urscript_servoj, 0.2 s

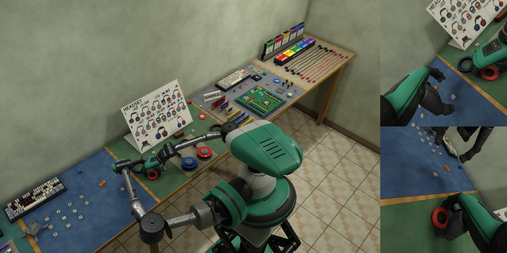R joints 92 -6 -94 61 67 -51 31, 553 215 21, 0 -1 -100, 71 70 0, 52, tips 15 13 124, 23 80 125, 6 80 125, -10 40 63, -21 39 57. L joints 122 74 -110 96 93 -54 6, 571 359 134, 0 -1 -100, -96 28 0, 69, tips 15 -5 124, 23 -89 125, 7 -89 125, -10 -40 66, -22 -39 59. Torso joints 220. Base. Camera -373 787 1426, 53 -49 -70, -68 -73 0
servoj([1.6081, -0.1125, -1.6332, 1.0675, 1.1748, -0.8987, 0.5361]) # right
rq_move(118) # right
set_thumb([0.015, 0.013, 0.124]) # right
set_index([0.023, 0.080, 0.125]) # right
set_middle([0.006, 0.080, 0.125]) # right
set_ring([-0.010, 0.040, 0.063]) # right
set_little([-0.021, 0.039, 0.057]) # right
servoj([2.1232, 1.2853, -1.9245, 1.6684, 1.6283, -0.9445, 0.1039]) # left
rq_move(71) # left
set_thumb([0.015, -0.005, 0.124]) # left
set_index([0.023, -0.089, 0.125]) # left
set_middle([0.007, -0.089, 0.125]) # left
set_ring([-0.010, -0.040, 0.066]) # left
set_little([-0.022, -0.039, 0.059]) # left
set_torso([0.220])
set_base([0.000, 0.000, 0.0000])

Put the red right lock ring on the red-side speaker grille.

servoj([1.6439, -0.0889, -1.5971, 1.1069, 1.1989, -0.9430, 0.5210]) # right
rq_move(157) # right
set_thumb([0.016, 0.026, 0.123]) # right
set_index([0.023, 0.072, 0.124]) # right
set_middle([0.006, 0.073, 0.124]) # right
set_ring([-0.010, 0.040, 0.060]) # right
set_little([-0.020, 0.039, 0.054]) # right
servoj([2.1236, 1.2856, -1.9245, 1.6694, 1.6275, -0.9448, 0.1049]) # left
set_thumb([0.016, -0.005, 0.125]) # left
set_little([-0.021, -0.039, 0.059]) # left
set_base([0.000, 0.000, -0.0001])
